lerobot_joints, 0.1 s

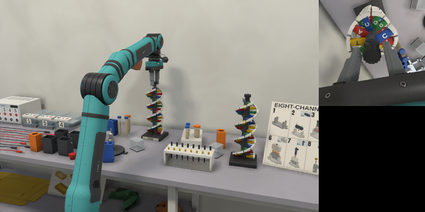R joints -13 14 63 0 102 -80, 761 163 319, 0 0 -100, -100 -6 0, 37. Base. Camera -493 -777 590, 78 57 -25, 58 -81 -1
{"j1.pos": -13.1, "j2.pos": 14.2, "j3.pos": 63.5, "j4.pos": -0.1, "j5.pos": 102.3, "j6.pos": -80.2, "grip.pos": 34, "forward.pos": 0.0, "left.pos": 0.0, "turn_left.pos": 0.0}

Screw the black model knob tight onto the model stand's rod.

{"j1.pos": -13.2, "j2.pos": 14.2, "j3.pos": 63.5, "j4.pos": -0.2, "j5.pos": 102.2, "j6.pos": -113.2, "grip.pos": 34, "forward.pos": 0.1, "left.pos": 0.1, "turn_left.pos": 0.0}
